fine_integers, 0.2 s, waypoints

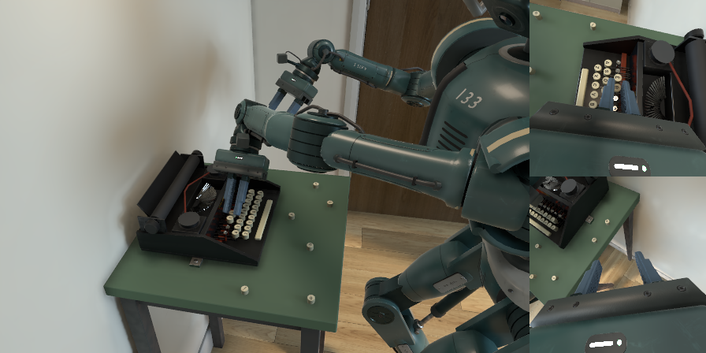R 491 -319 902, 49 48 -72, 71 -71 1, 60. L 518 26 860, 7 70 -71, 100 -8 1, 13. Base. Camera 282 700 1444, 19 -79 -58, -98 -22 -3
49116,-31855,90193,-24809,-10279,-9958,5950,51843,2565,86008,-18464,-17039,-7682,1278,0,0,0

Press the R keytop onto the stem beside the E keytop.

49206,-31844,90145,-24814,-10277,-9943,5950,51698,2700,84919,-18555,-17037,-7488,0,7,-19,0
